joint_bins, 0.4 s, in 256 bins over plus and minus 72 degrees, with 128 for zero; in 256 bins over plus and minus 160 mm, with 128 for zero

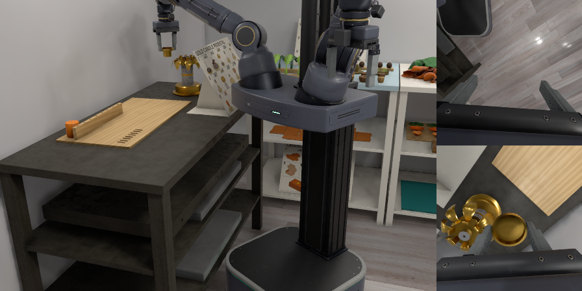R joints 55 44 -74 59 51 83 -13, 79 -754 237, 1 0 -100, 99 -17 1, 59. L joints 25 -3 -5 102 -18 71 -31, 311 439 329, 0 0 -100, 9 100 0, 110. Torso joints 585. Base. Camera 1226 1123 581, -57 -74 -35, -79 61 -3

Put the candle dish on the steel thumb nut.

152 130 132 118 134 134 121 119 128 128 128 128 128 128 128 255 129 128 128 128
